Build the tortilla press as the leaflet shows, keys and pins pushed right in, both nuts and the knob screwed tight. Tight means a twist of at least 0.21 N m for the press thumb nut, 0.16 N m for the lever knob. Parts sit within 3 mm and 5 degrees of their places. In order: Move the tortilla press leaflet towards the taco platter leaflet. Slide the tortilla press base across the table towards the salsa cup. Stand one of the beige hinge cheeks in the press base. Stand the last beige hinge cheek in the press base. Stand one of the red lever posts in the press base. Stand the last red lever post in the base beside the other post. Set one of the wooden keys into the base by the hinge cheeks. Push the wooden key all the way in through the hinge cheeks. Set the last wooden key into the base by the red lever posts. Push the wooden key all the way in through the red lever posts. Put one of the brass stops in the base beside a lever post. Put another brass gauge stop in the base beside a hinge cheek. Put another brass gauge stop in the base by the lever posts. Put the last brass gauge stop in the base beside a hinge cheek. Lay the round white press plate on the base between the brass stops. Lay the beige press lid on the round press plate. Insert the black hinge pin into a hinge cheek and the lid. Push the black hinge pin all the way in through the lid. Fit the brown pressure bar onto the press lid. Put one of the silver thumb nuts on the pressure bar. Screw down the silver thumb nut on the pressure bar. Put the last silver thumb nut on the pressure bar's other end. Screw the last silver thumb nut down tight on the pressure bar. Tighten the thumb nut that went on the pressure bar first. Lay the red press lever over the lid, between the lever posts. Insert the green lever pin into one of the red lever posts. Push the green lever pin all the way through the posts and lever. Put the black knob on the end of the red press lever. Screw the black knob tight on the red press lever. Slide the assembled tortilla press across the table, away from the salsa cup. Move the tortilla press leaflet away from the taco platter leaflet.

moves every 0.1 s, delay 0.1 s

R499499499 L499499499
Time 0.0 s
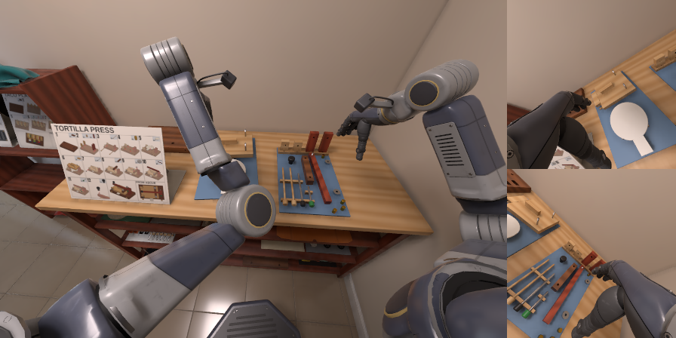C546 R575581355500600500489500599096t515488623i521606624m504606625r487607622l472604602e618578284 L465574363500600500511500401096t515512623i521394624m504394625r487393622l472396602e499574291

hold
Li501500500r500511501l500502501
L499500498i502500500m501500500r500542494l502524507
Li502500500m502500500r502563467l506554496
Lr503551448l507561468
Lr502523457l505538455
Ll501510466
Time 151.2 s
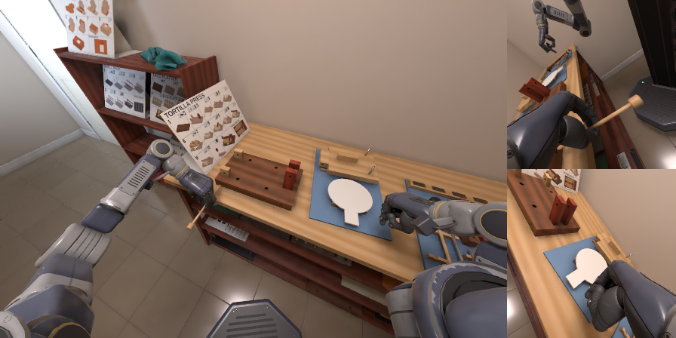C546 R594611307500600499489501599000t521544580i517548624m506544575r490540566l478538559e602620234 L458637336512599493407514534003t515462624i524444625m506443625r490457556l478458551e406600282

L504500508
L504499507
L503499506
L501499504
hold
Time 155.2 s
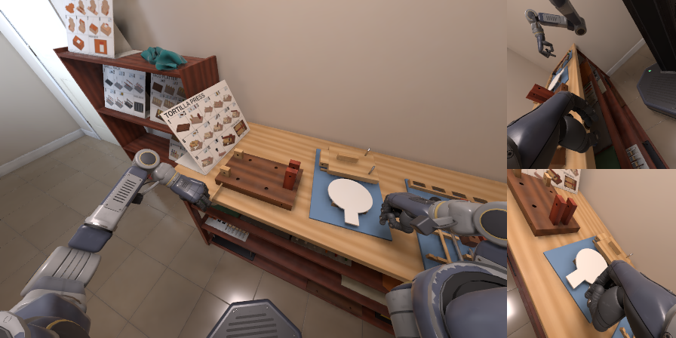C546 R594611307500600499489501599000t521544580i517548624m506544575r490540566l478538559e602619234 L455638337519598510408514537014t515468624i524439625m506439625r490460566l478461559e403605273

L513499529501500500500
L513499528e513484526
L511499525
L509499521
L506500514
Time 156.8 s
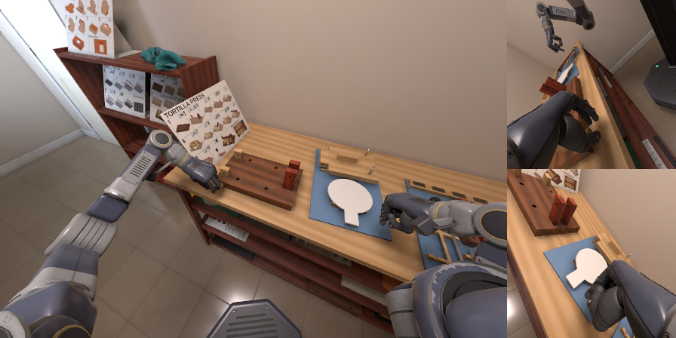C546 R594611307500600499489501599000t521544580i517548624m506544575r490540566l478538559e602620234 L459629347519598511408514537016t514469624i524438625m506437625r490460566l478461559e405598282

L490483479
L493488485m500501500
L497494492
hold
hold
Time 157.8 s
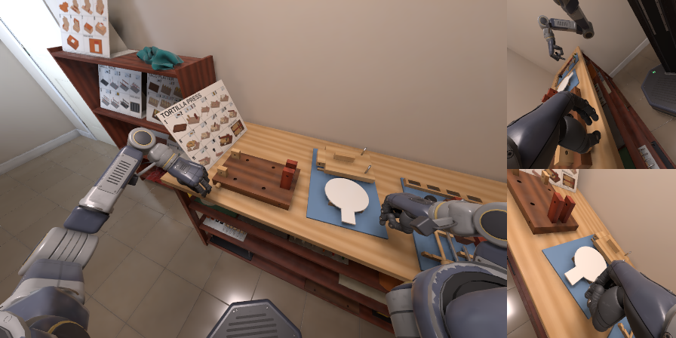C546 R595611307501600499489501599000t521544580i517548624m506544575r490540566l478538559e604620234 L456623339520597511408515537016t514469624i524438626m506437625r490460566l478461559e403598278

B486454453
B484447447
B482442441
B481439438
B480438437
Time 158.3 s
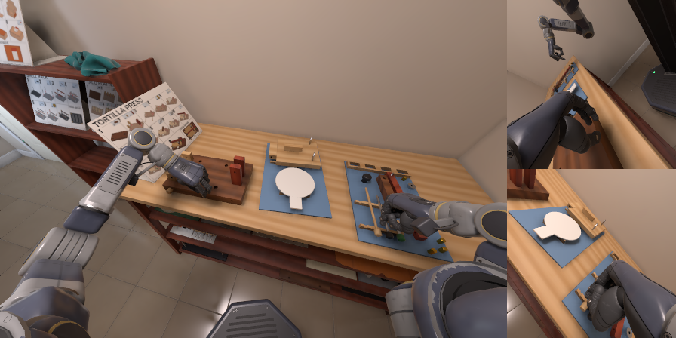C546 R594611307500600499489501599000t521544580i517548624m506544575r490540566l478538559e606620231 L456623338519598511408514537016t514469624i524438626m506437625r490460566l478461559e406598279

B480440438
B481443440
B484447445
B486454453
B489463462
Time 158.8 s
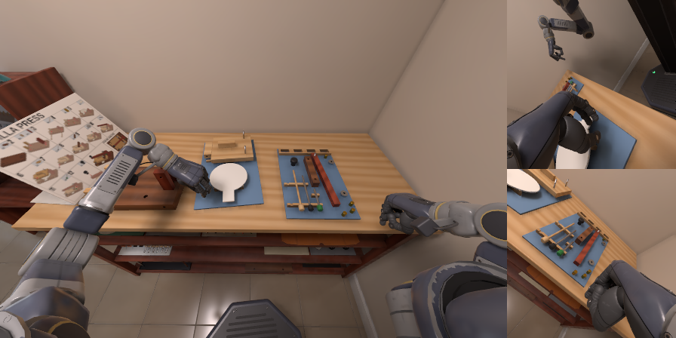C546 R594612307500600500489500599000t521544580i517548624m506544575r490540566l478538559e603620232 L455622339519598511408514537016t514469624i524438626m506437625r490460566l478461559e403598279

B492472472
B496483482
hold
hold
hold
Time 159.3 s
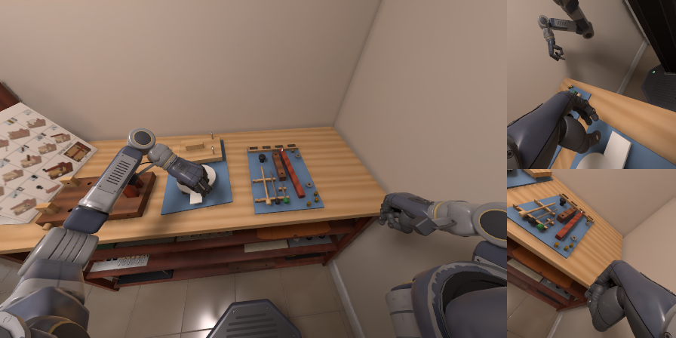C546 R593612307500600499488500599000t521544580i517548624m506544575r490540566l478538559e601620235 L455623339519598511408514537016t514469624i524438626m506437625r490460566l478461559e399598278

hold
hold
hold
hold
hold
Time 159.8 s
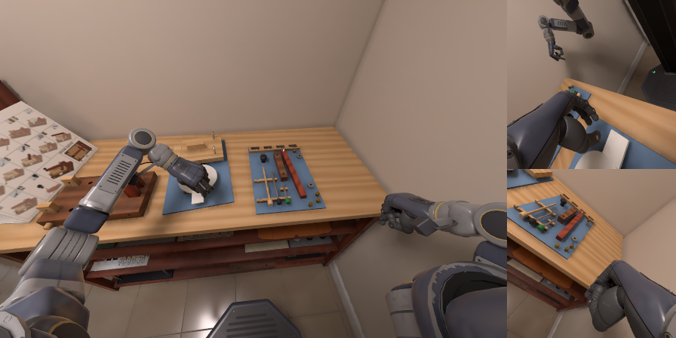C546 R594611307500600499489501599000t521544580i517548624m506544575r490540566l478538559e601620234 L455622339519598511408514537016t514469624i524438626m506437625r490460566l478461559e401598278

L501499500
L512498504499497500500
L526497509498494500500
L541496514497491501500
L551495518496489501500e521494523
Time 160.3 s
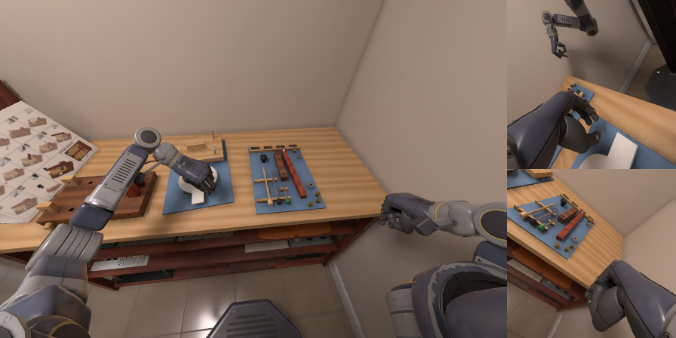C546 R594611307500600499489501599000t521544580i517548624m506544575r490540566l478538559e602620234 L461622341519598510407515532016t514469624i524438626m506437625r490460566l478461559e403598281

L556498520496487501500e524492525
L558501521496486500500e528494524
L559505521496486500500e533495523
L557509521497487501500e536495521
L555513520497487500500e537495519
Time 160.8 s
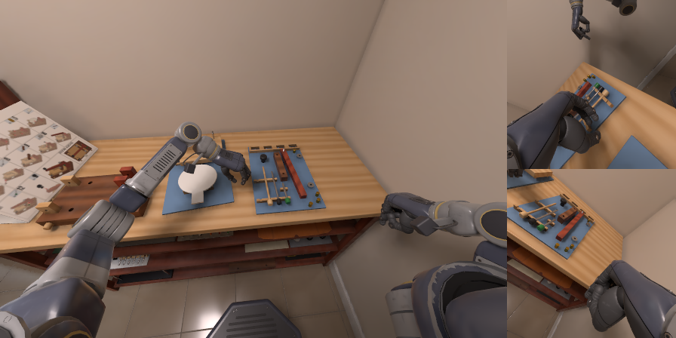C546 R594611307500600499489501599000t521544580i517548624m506544575r490540566l478538559e602620234 L491622353515599505401515508016t514469624i524438626m506437625r490460566l478461559e417595294

L550514518497488500500
L538512514498490500500
L525508509499493500500
L511504504
hold
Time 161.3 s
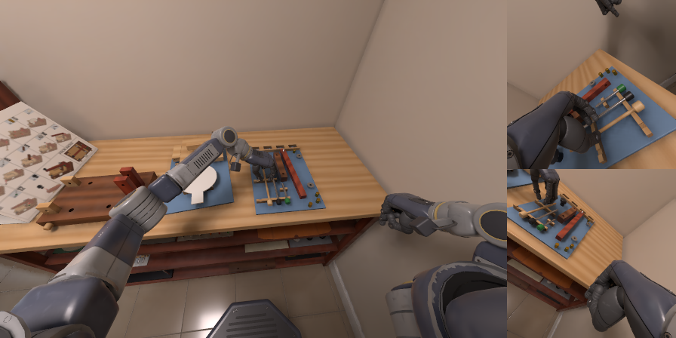C546 R594612307500600499489501599000t521544580i517548624m506544575r490540566l478538559e601620234 L515629362513599502402513488016t514469624i524438626m506437625r490460566l478461559e435593302

hold
hold
L498508498
L497516498500499499500
L497518498
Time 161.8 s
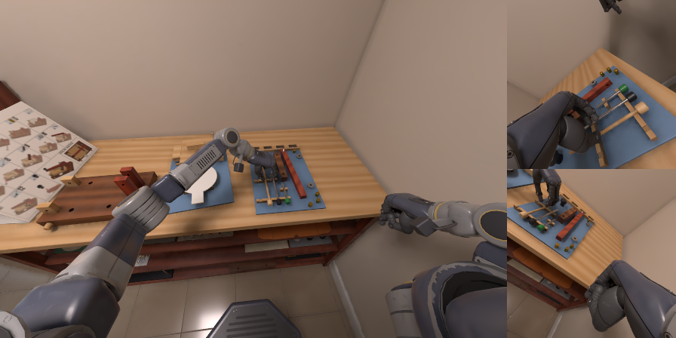C546 R594612307500600499489501599000t521544580i517548624m506544575r490540566l478538559e601620234 L515632362514599502402514488016t514469624i524438626m506437625r490460566l478461559e435595301

L498515499
L499509499
hold
hold
Lt501497500i500505500m500504500
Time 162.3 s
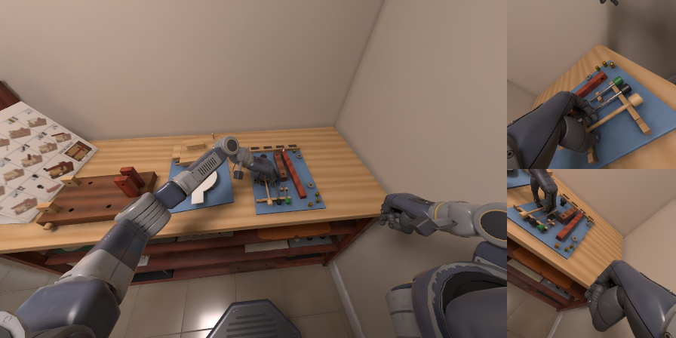C546 R594612307500600499489501599000t521544580i517548624m506544575r490540566l478538559e601620234 L515637362514599502402515487016t514469624i524438626m506437625r490460566l478461559e435597300

Lt501496500m500505500
Li500506500m500505500
Lt500496500i500506500m500505500
Li500506500m500505500
Lt500497500i499501499m500500499
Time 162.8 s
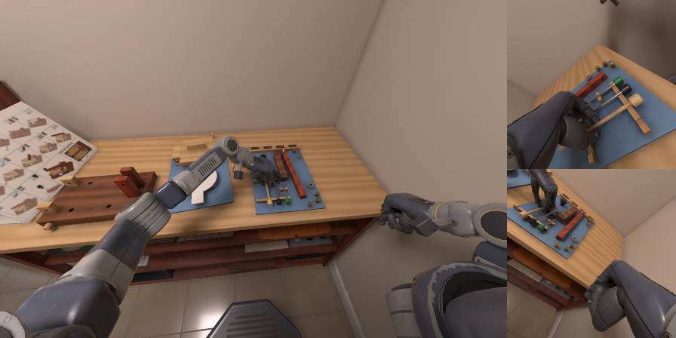C546 R594612307500600499489501599000t521544580i517548624m506544575r490540566l478538559e601620234 L515637362514599502402515487006t515464624i525444626m506443626r490460566l478461559e435597300

Lt500498499i499504498m500502498r500500499
Lt501493498i498505498m500503498r500500498l501499498
Lt501491497i499507498m500505498r500500497l501499497
Lr500500497
L499499498m499505498r500500497l501500498
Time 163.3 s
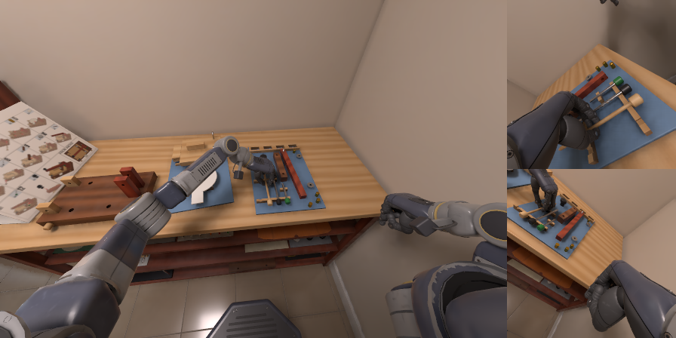C546 R594612307500600499489501599000t521544580i517548624m506544575r490540566l478538559e601620234 L515637362514599502402515487004t515463624i525445626m507444625r490460563l479460556e435597300

Lr500500497l500500498
Lr500500497l500500498
L498498499m500505498r500500497l500500498
L496489498
L492479495i498507497r500499497l500499498e490492502
L478478487e476496496
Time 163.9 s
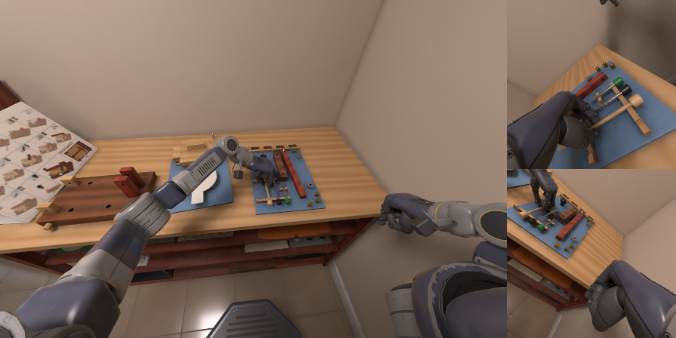C546 R594612307500600499489501599000t521544580i517548624m506544575r490540566l478538559e601620234 L514634362514599502402515487004t515464624i524445626m506444625r491460559l479460553e433595300

L462483479e464505486
L452485473t501490497i499505499m500504499r499499499l500499499e459509479
L448485471
L447485470
L446486470r500499499l500499499
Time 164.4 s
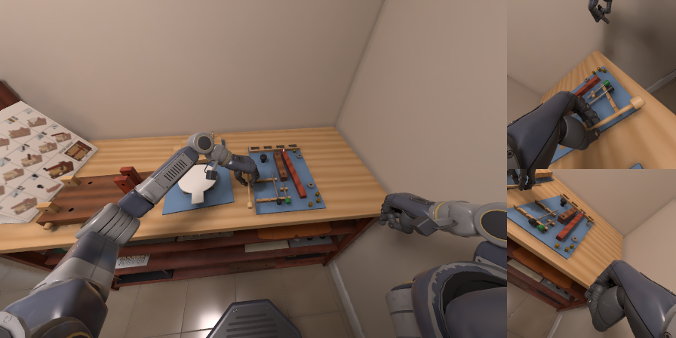C546 R594611307500600499489501599000t521544580i517548624m506544575r490540566l478538559e602620234 L492625349515599503402515487004t515464624i524446626m506444626r490458557l478459552e412600287

L446488470e467506467
L446490470e470504466
L445493469e474505464
L445495469499500500500e478506462
L445496470
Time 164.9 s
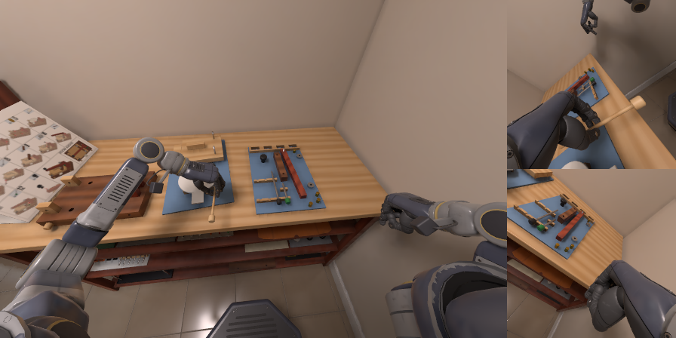C546 R594611307500600499489501599000t521544580i517548624m506544575r490540566l478538559e602620234 L463620333515599503402515487003t515464624i524446626m506444626r490457556l478458551e397604266

L445497470
L445500469
L445501469e489501464
L445503470e487495464
L445506470499500501500e482483460
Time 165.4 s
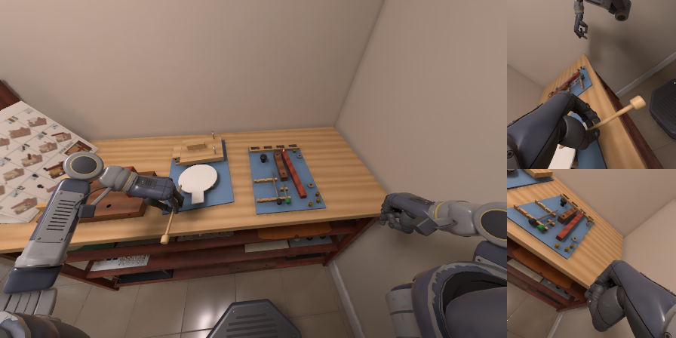C546 R594611307500600499489501599000t521544580i517548624m506544575r490540566l478538559e602620234 L436619318515599503402515486003t515464624i524446626m506444626r490457556l478458551e392606249

L446508470e481476459
L446509470e485476462
L448509472e489478468
L453509474e492480475
L464507480e496488483
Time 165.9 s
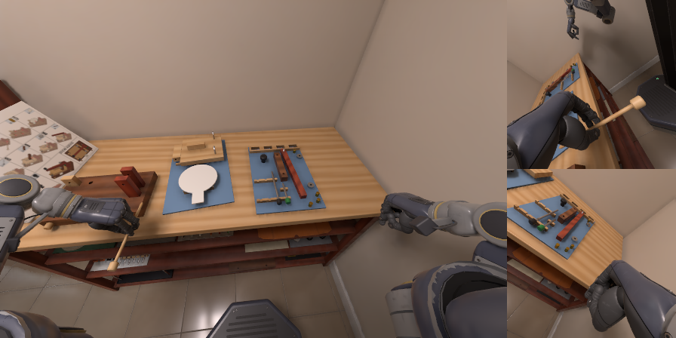C546 R594611307500600499489501599000t521544580i517548624m506544575r490540566l478538559e602620235 L404624300514599502402514486003t515464624i524446626m506444626r490457556l478458551e384594226

L476504486e499495491
L489501493e500498496
hold
hold
hold
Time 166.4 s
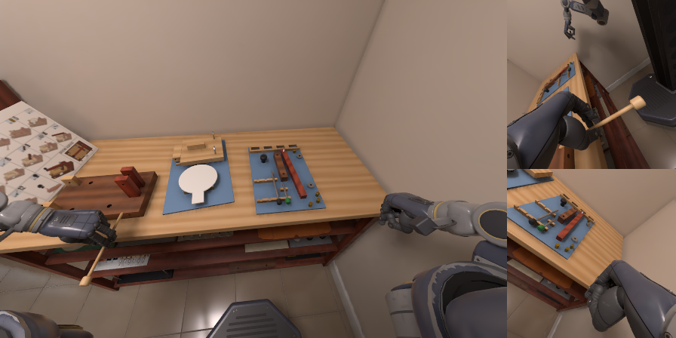C546 R594612307500600499489501599000t521544580i517548624m506544575r490540566l478538559e602620235 L396626295514599502402514486003t515464624i524446626m506444626r490457556l478458551e384593223

L500499499
L500504499500499500500t502490497r500499500
L501513500500498500500
L501520501500497500500
L501523501500496500500
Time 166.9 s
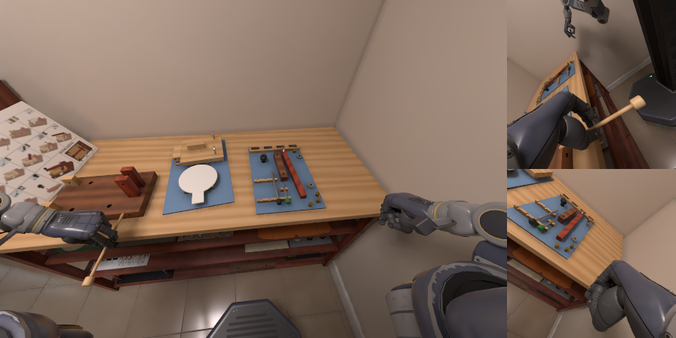C546 R594612307500600499489501599000t521544580i517548624m506544575r490540566l478538559e602620235 L396630295514599502402514484004t515464624i524446626m506444626r490457556l478458551e385596223

L500520503501496500500
L500511507
L499504510e497497508
L499500510
L499499508
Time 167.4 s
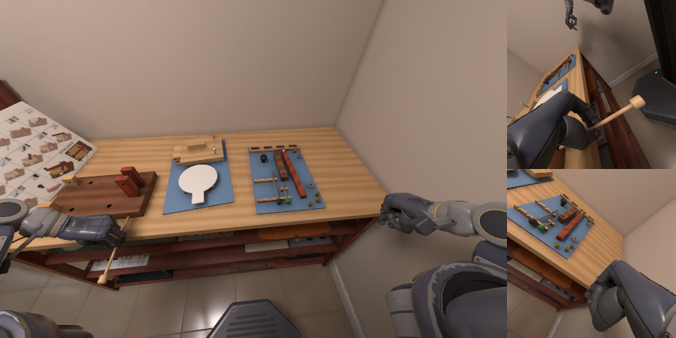C546 R594612307500600499489501599000t521544580i517548624m506544575r490540566l478538559e602620235 L395637299514599503403515480004t515464624i524446626m506444626r490457556l478458551e386597225

L500499508
L500499505
L500499502
hold
hold
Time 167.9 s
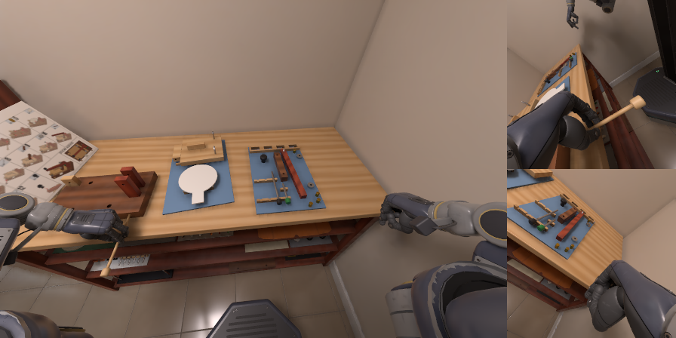C546 R594611307500600499489501599000t521544580i517548624m506544575r490540566l478538559e602620234 L395637302514599503403514480004t515464624i524446626m506444626r490457556l478458551e385597228

L499500508
L498500517
L498499522
L497499523
L498499520e497492520
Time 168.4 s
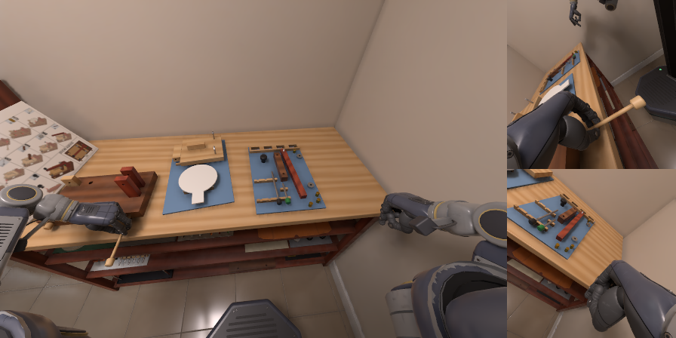C546 R594612307500600499489501599000t521544580i517548624m506544575r490540566l478538559e602620234 L393637311514599503403515480004t515464624i524446626m506444626r490457556l478458551e384595237

L498499515t502492497i499504498m500503498
L499499508t501497499i500501499m500501499
Lt500501500i500499500m500499500
Lt500502500i500498500m500498500
Lt500503500i500497500m500497500
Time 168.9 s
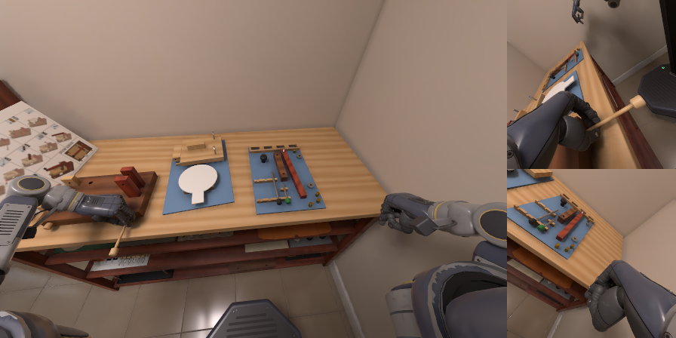C546 R594612307500600499489501599000t521544580i517548624m506544575r490540566l478538559e602620234 L393637316514599503403514480006t515465624i525444626m507443626r490457556l478458551e383594241

Lt500504500i500496500m500496500
Lt500503500i500494500m500496500r500501502l500501501
Lt500501500i499496500r500502503l500501503
Lt500499500r500504505l500502503
Lr500501506l501502506
